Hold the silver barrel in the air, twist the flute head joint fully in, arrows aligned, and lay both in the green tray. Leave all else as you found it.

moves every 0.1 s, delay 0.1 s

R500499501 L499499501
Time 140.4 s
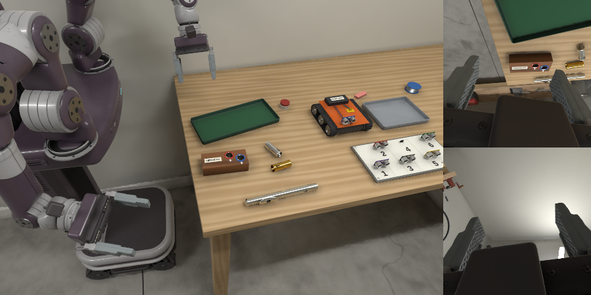C547 R456640320599507486515485598094e400570346 L481631440512590458599486500094e420534469

R502500501502501500500 L501500500501501499500
R505500503505502500497 L504502500503503497497
R511502506510505501500e509493495 L508505499507506494500e502501497
R517504508515509502496e516489491 L512507499512509491496e502501496
R523506511521511503500e527488491 L517509498517513489500e501500494
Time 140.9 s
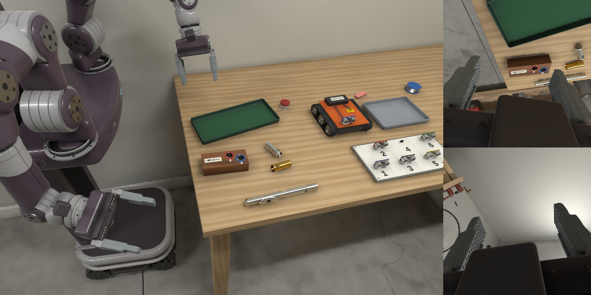C547 R460641321598509481521474594087e402569345 L483633440515592464598480492087e421534468

R528508513525513503497e536487498 L521510497520515486497e508505485
R529509514527515503500e545487506 L523511497520516485500e504502489
R529509515528515504497e548486514 L524511497520516484497e509508483
R529509516528515504500 L525510496521517484500e510509482
R530509516527515503497 L525509495520518484497e511510482
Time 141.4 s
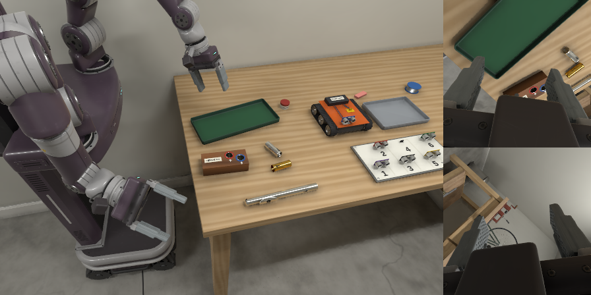C547 R476645328590528466544437564081e421562346 L495639438533594491583466456081e425537461

R529508516527515503500 L524508494517519484500e511510485
R529508517527515503496 L524508493514521484496
R529507518527515503500 L524507491512523485500
R529508518528515503497 L523508490511526485497
R529507518527515503500 L522507490510526486500
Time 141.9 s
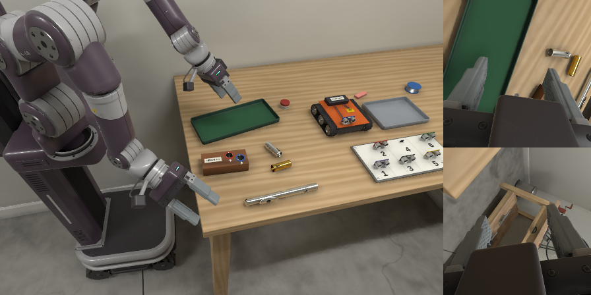C547 R493650336578550463557419512071e437554362 L507645433556583497548465420071e431544454

R529507518527515504497 L521508490510525486497
R530507519527514504500 L522508490510526487500
R529507519527514503496 L520508489510526489496
R530507519528514503500 L519509490510527491500
R530506519528514503497 L519510490509528494497
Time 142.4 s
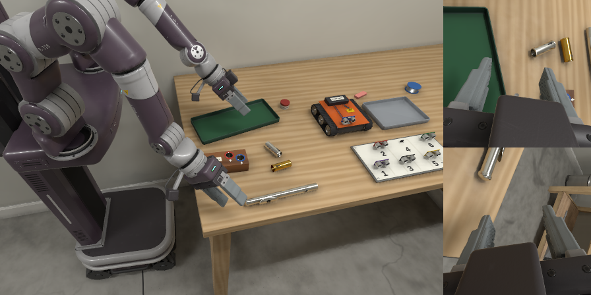C547 R510655346566571474557431456064e443551368 L519650426567571481497476403064e430562456

R530505519527514503500 L518510491509528497500
R530505518527514502500 L517510490509528498500
R529505517526514502497 L516510490508528499497
R528505516525513502500 L515511491508527500500
R527506517524513502497 L515510492508526500497
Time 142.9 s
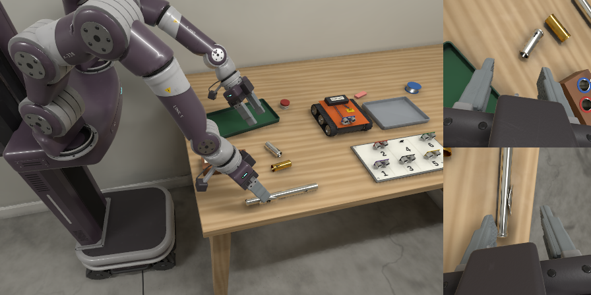C547 R526658356558581496542466416058e452554367 L528656420554573459448492415058e435579460

R525506516523511502500e517505495 L514509493507524499500e526525501
R520504514520509501500e515513494 L511507495506521499500
R513501510514506501500 L507504497504514500500
R507500506508503500500 L504501499502508500500
R501500503504501500500
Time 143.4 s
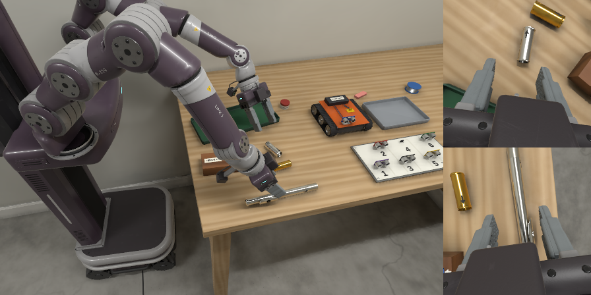C547 R538661363556581514526498404055e463558364 L534661417538578451421499439055e448589460

hold
hold
hold
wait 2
R498499501 L498499501
hold
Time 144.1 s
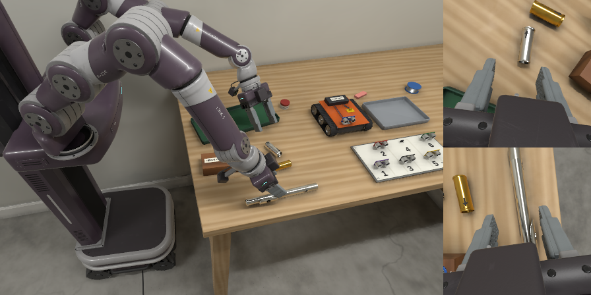C547 R538661363557581515526500403055e464559364 L535661417537578450420500440055e449590460

R498498501 L498498501
hold
hold
R502501501500500500497 L499501497500500500497
R506503502500500500495 L500504491500500500495
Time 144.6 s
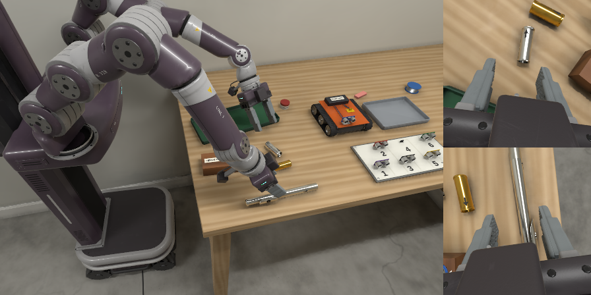C547 R538661363557581515526500403055e464559364 L534661417537578450420500440055e449590460

R512505503 L503509485
R517507503500501500497e505507501 L506512481500501499497e511509489
R519509503 L508513480
R518510503500500499497 L509513482499500500497
R514510503 L508512487
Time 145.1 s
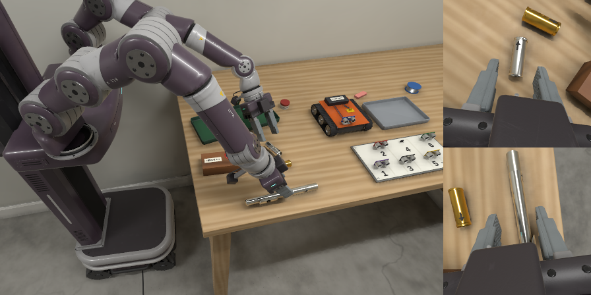C547 R545665364556581515525501403047e468565364 L537666409537579450419500441047e453594455

R510509503499500499497 L506511491500500499497
R506509502 L504510495
R504509502 L503509497
R503507502 L502507498
R501504502 L501503498
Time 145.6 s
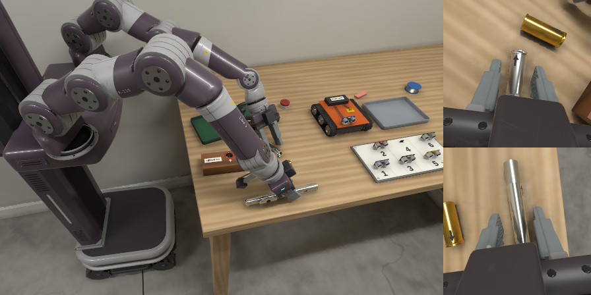C547 R551671365557581515525500403041e472572365 L540673404537579450419500441041e457602452

R500501501 L499501500
hold
hold
R498499501500500500460 L499498500500500500460
hold
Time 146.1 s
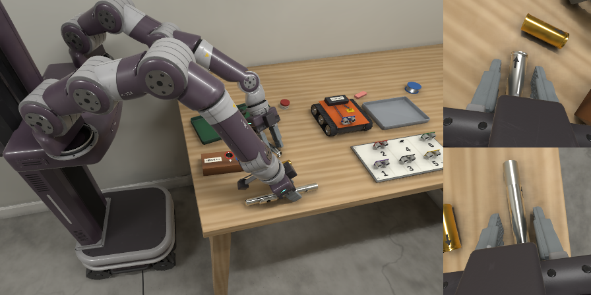C547 R551672365557581515525500403041e473573365 L541674403537578450419500441039e457603452

hold
hold
hold
hold
L499499501
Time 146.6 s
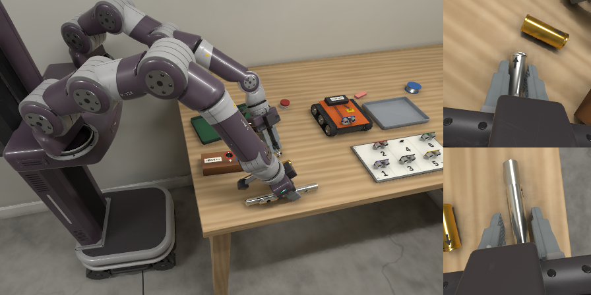C547 R551672365557581515525500403021e473573365 L541674403537579450419500441022e457603451

hold
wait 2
R499494501 L498495501
R499488501 L498489501
R497480502 L497480502500501500500
R493474503500498499500 L495474503500503500500
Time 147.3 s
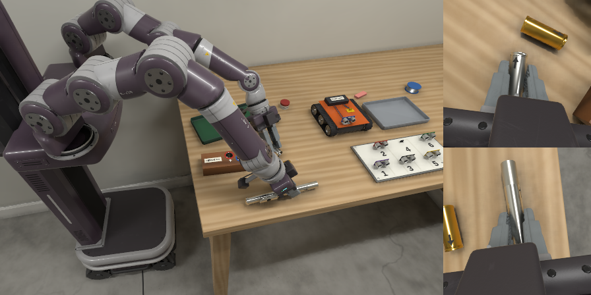C547 R552670365557581515525500403019e473572365 L541672403537578450420500441022e457601452

R485471508499494499500 L491472506500507500500
R476472514498490499500 L485474509500513501500
R465477521497486498500 L478479514500519502500
R457482525496482497500 L474484517500524503500
R452484527495479497500 L471488519500526503500
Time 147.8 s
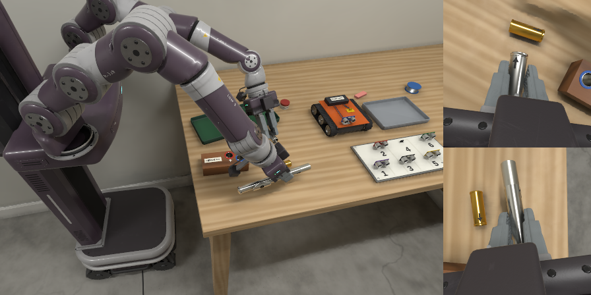C547 R540656372557580521540495409019e462555368 L534659407524579443409499460022e455591457

R451485528495479497500 L470489519500527503500
R451486529496479497500 L470489519500527503500
R450486529496478497500 L470488521500528503500
R451486528496479497500 L469489521500527502500
R451487528496479497500 L470489521500527502500e505504507
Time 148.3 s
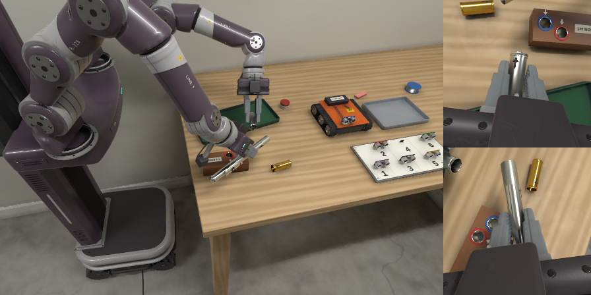C547 R515648386552578534570483431019e447543372 L519653418492579439400496508022e457589463

R455488525496481498500e477485507 L473489520500525503500e506507505
R461489521497483498500e481487506 L476491517500522503500e506506503
R473492516498487499500e488490504 L483494512500515502500e504503502
R482496510498492499500e491496503 L489497508500510501500
R491498505e496499501 L494498504
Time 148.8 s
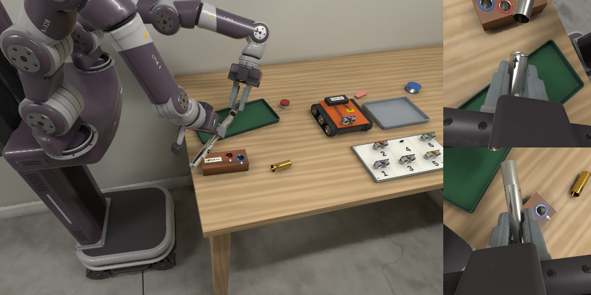C547 R497643396545579542585476453019e438537375 L509648426470578445409494541022e459590465

R496499502500499500500e500500500
hold
hold
R500501502500500499500
R500502504499500498500
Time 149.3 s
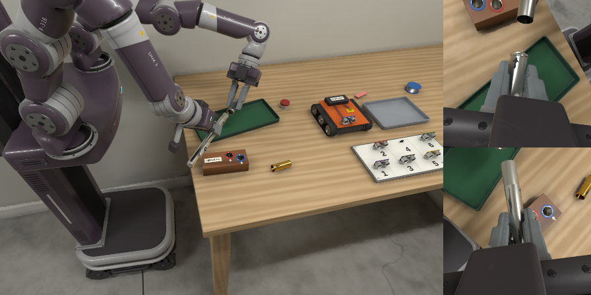C547 R495643397544579543587476456019e437536375 L507648426467577446411493545022e459590465

R500504506499500497500
R501507508498500496500
R501507509498500495500
R501506508498500496500
R501503507
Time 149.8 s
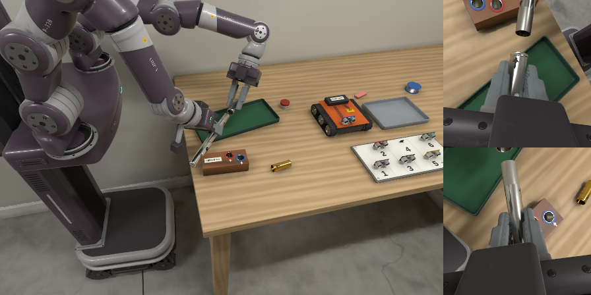C547 R497646401548577541585470457019e439539377 L507648427467577446411493545022e459590465

R502501507500500499500
R502499507
R502499507
R501499505
R501499503
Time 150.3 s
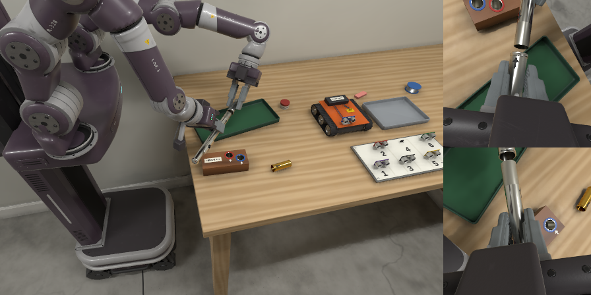C547 R498647405550576541584468457019e440540380 L507648427467577446411493545022e459590465

R500499502
hold
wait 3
R499499501
R500499502500501500500
R501499503
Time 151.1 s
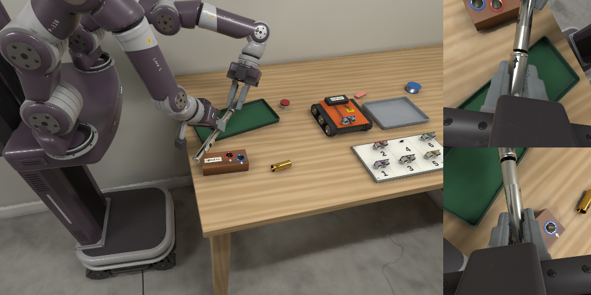C547 R499647406550576541584468457019e440540380 L507648427467577446411493545022e459590465

R500499503499500499500
R500498504499500498500
R500498504497500494500
R501499504495500489500e497504507
R500499503494500488500
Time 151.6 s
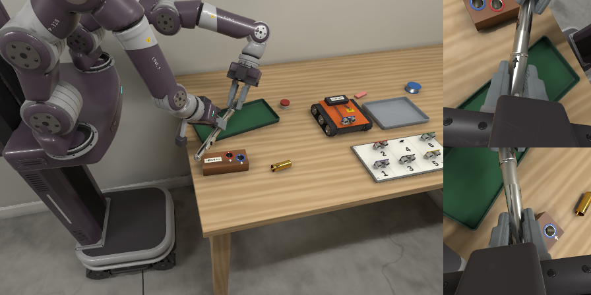C547 R500647407555574538582462457019e439541383 L507648427467577446411493545022e459590465

R500499502494500489500
hold
R499499500498500498500
hold
hold
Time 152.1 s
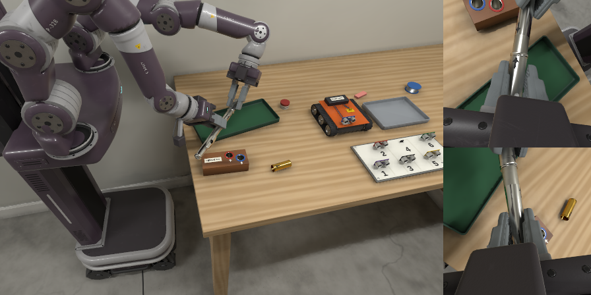C547 R500647408564569533576449460019e438542384 L507648427467577446411493545022e459590465

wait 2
R499499501499500498500
R500499503498500495500
R501499505496500493500
R501498506495500491500 L499498501500500500500
R502498507495499490500 L498498500
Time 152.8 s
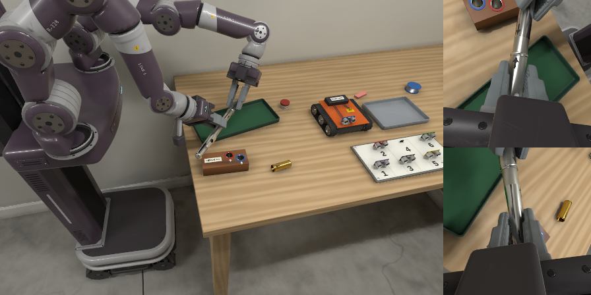C547 R500647409568566531573443461019e437544386 L507648427467578446411493545022e459590465

R502499507495499490500 L498499499
R502499507495499490500
R502499507495499490500
R502498508495499490500
R502498509495499489500
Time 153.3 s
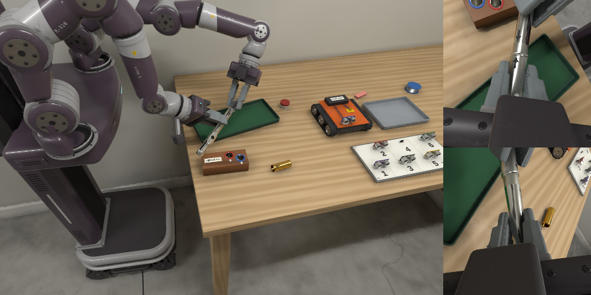C547 R501647411579556525561428467019e439548391 L508648427467578447411493545022e459590465

R503498510495498489500
R504498511495497490500
R502498509497498493500
R501498508499498496500
hold
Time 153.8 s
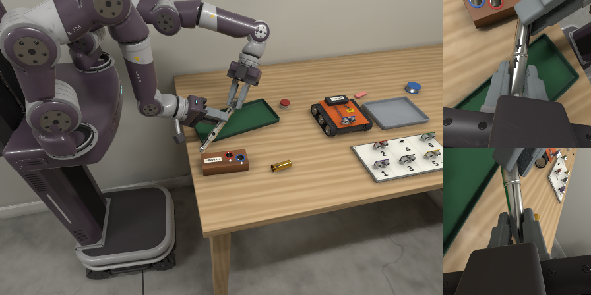C547 R502646414588544520548416474019e441554398 L507648428467578447411493545022e459590465

R500498505
R499498502
R498498499
R497498498
R497498498
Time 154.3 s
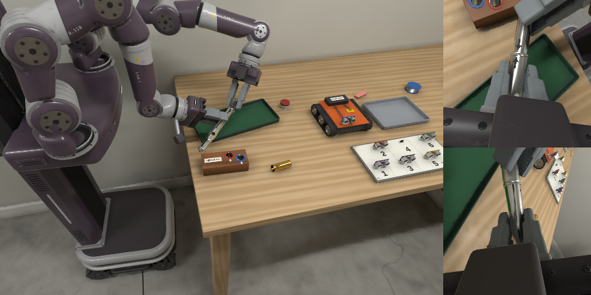C547 R502646414588543520547415475019e441554398 L507648427467578447411493545022e459590465

hold
hold
hold
L500499500500500500527
hold
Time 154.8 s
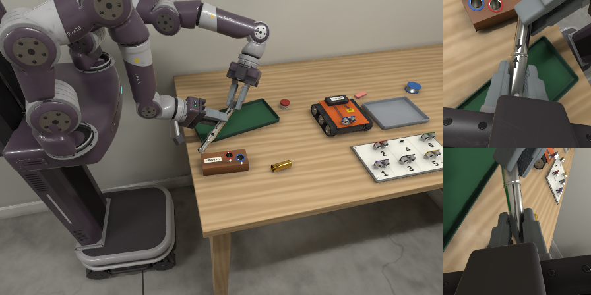C547 R502646413588542521547415475019e441554397 L507648427466577446411493545039e459590465

R498499500
hold
L499497502
L501494504
L502487508500499499504
R500499502501501501500 L503480514500498500500
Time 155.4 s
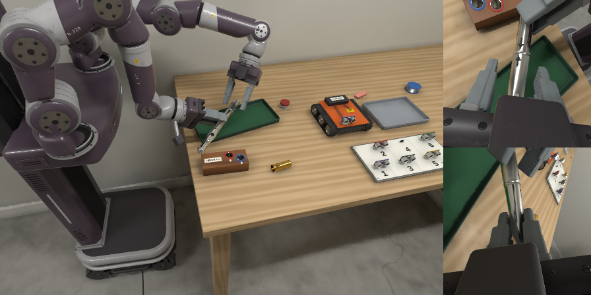C547 R502646413588542521547415475019e441554397 L508647427467577446411493545049e459590466

R502500505503503503500 L499473518500495500508
R504503509506506506500 L491468521500490500500
R506505513509508509500 L480464523500484500506
R507507517512511511500 L470463523500479500500
R509508520514512513500 L464463523500476500506
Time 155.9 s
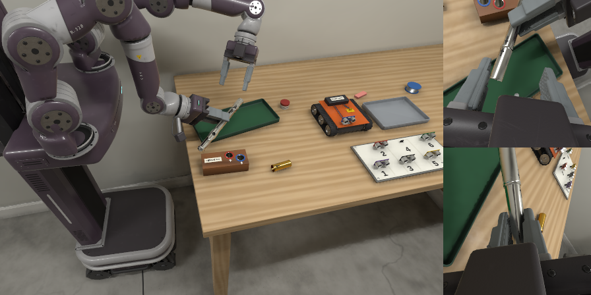C547 R504648417586548519551422464019e441553400 L506633437475577442405493531065e451576472

R510508522515513514500 L463464523500475500500
R510508522515513515500 L463464524500475501506
R510508522515512515500 L463464524500475501500
R509507520514511514500 L465466523501476501506
R508506519513511513500 L467469521500478501500
